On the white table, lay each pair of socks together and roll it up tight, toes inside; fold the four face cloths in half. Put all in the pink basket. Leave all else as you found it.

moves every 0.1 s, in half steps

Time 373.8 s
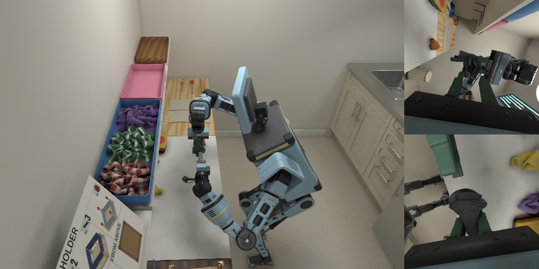C538 R497770565500600500400500495023e511734639 L499765545495493600501400493035e554811452

R498506512500506500500 L501502498496502507500
R495514527500512500500 L503504495492504514500
R491524543500516500500 L502506492490504519500
R489530551500520500500 L503506490487504525500
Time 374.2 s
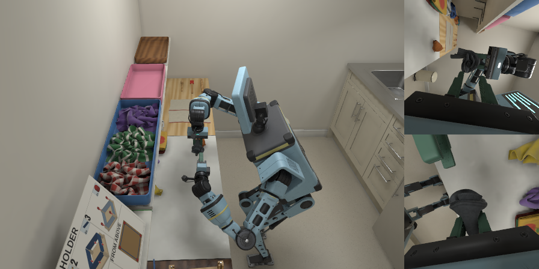C538 R495773570500600500400500502023e511736645 L499766544498497600510400498035e553811451

R489532555500522500500 L504508488487506529500
R489532555500522500500 L502508488487506529500
R489530555500524500500e513512552 L502508488485506528500
R487530554500524500500 L502508488485504528503
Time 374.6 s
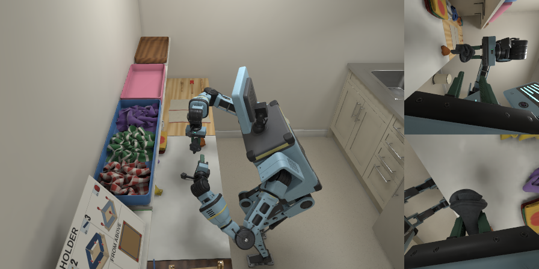C538 R493780582500600499402500519023e513740656 L500768542501508600530405507035e551808451

R487530554500524500500 L502508488487504529500
R486530551501524498500 L502508488487506529500
R485528549501524498490 L502508488485506528500
R483528548499526497500 L502508488485506528500
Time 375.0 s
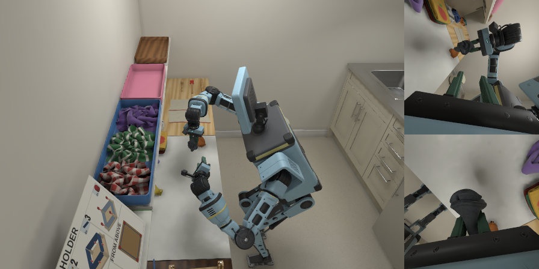C538 R489787593501600499407501537018e516744666 L501769539502519598550415516038e550806450

R483528545498528499505 L502506488488506527500e498482490
R486522535498522499500 L501506489490504522500e500486491
R494508515500510500497
R498502504
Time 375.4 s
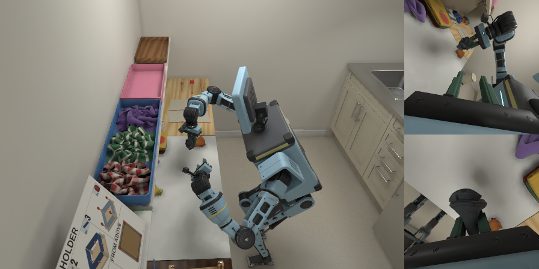C538 R487791601501600498413502550022e518747672 L501770537501526596563425520038e550803448

hold
R500500500
hold
hold
R498504504500504500500
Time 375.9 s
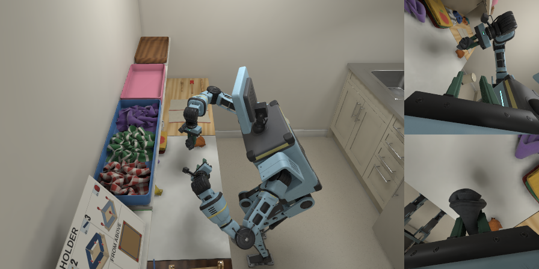C538 R487791601501600498414502550022e518747672 L501770537501526596563425520038e550803448

R497508510498506499500
R496512516498510499500
R494514520498512499500
R493514521498512499500
